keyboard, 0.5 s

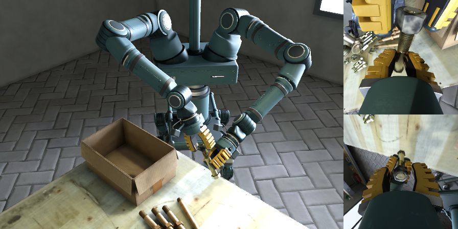R 87 749 882, 39 86 -31, -74 50 45, 46. L 120 813 863, -67 41 -62, -43 47 78, 16. Camera 933, -2 57 82, 100 3 0

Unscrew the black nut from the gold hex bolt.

R> i23 e50 l18 x2 L> x9
